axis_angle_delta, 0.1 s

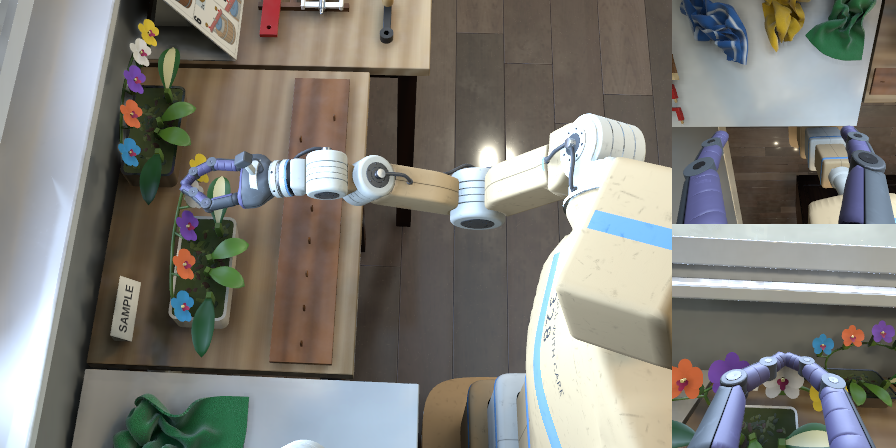R 654 -321 246, 97 -3 -22, -3 -100 0, 0, tips 0 -4 145, 0 6 145. L 452 281 387, 0 0 -100, 0 -100 0, 126, tips 0 75 146, 0 -74 147. Base. Camera 322 420 1664, 6 -43 -90, -100 -3 -5

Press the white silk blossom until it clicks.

right position: 0.2 -1.7 1.1; rotation: 0.00 1.00 0.05 1.6; thumb: 0.0 2.8 -1.9; index: 0.0 -3.9 -3.0
left position: 0.3 -0.1 0.0
base: 0.0 0.0 0.0
